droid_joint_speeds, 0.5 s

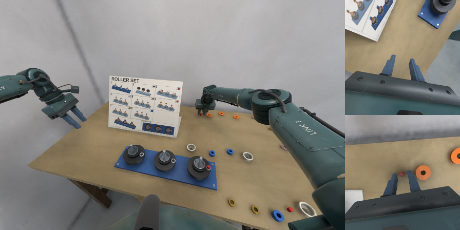R joints 88 23 -118 38 -76 53 27, 697 -306 22, 34 -5 -94, -19 -98 -1, 28. L joints 101 47 -106 62 -64 84 -83, 564 336 146, -3 -27 -96, -100 9 0, 38. Torso joints 330. Base. Camera 115 -14 491, 78 -12 -61, -16 -99 0

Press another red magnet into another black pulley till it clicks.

[-0.01, -0.01, 0.00, -0.02, 0.00, 0.00, 0.00, 1.00, 0.00, 0.00, 0.00, 0.00, 0.00, 0.00, 0.00, 0.66, 0.000, 0.000, 0.000, 0.000]
